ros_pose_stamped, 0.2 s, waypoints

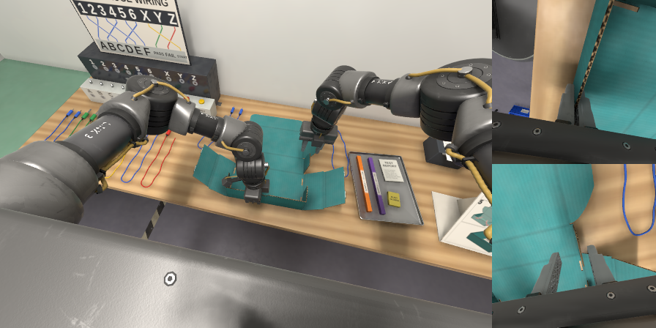R 613 -127 112, 5 0 -100, 1 -100 0, 40. L 418 32 42, 0 -14 -99, 100 0 0, 3. Base. Camera 115 13 743, 52 10 -85, 20 -98 0
right_pose: {position: {x: 0.6129, y: -0.1266, z: 0.1115}, orientation: {x: -1.000, y: -0.004, z: -0.027, w: 0.001}}
right_gripper: {position: 0.0401}
left_pose: {position: {x: 0.4179, y: 0.0315, z: 0.0422}, orientation: {x: 0.704, y: 0.707, z: -0.048, w: 0.050}}
left_gripper: {position: 0.0025}
base: {forward: 0.0000, left: 0.0000, turn_left: 0.000}

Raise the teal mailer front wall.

right_pose: {position: {x: 0.6151, y: -0.1264, z: 0.1102}, orientation: {x: -1.000, y: -0.004, z: -0.026, w: 0.001}}
left_pose: {position: {x: 0.4201, y: 0.0324, z: 0.0351}, orientation: {x: 0.702, y: 0.709, z: -0.048, w: 0.049}}
left_gripper: {position: 0.0009}
